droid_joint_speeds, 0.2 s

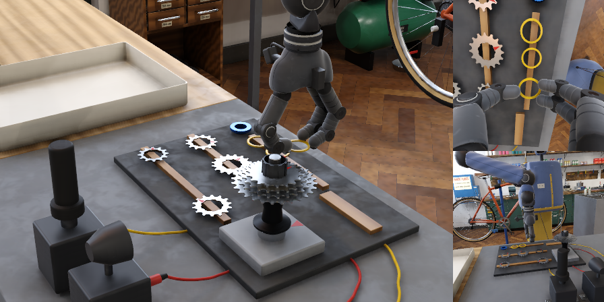R joints 114 47 -125 115 -68 8 -21, 686 -304 57, -1 0 -100, -100 8 1, 28, tips 0 -25 158, 15 25 160, -15 25 160. Torso joints 681. Camera 1470 461 630, -56 -68 -47, -78 63 1

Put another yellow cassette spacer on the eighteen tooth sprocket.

[0.13, -0.07, 0.07, -0.06, -0.11, 0.18, 0.01, 0.91, 0.000, 0.000, 0.000, 0.000, 0.000, 0.000, 0.000, 0.000, 0.000, -0.002]
